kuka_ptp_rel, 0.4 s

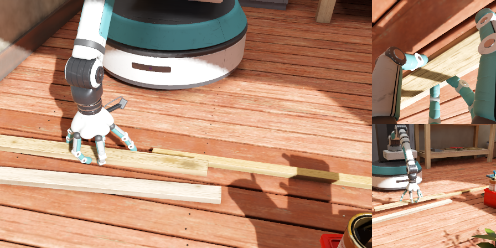R joints 4 68 70 -1 43 -6, 700 -44 71, -1 -1 -100, 100 4 -1, 42, tips 0 -29 145, 91 -32 144, 16 24 145, -16 24 146, -91 -32 144. Torso joints 33. Camera 1383 311 753, -78 -13 -62, -19 98 3

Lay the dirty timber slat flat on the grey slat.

PTP_REL {A1 0.85, A2 11.45, A3 -20.30, A4 0.19, A5 8.95, A6 -4.04}
GRIP(27.5)
SET_middle({middle_x 1.1, middle_y -1.0, middle_z 0.0})
SET_ring({ring_x -1.2, ring_y -0.1, ring_z 0.0})
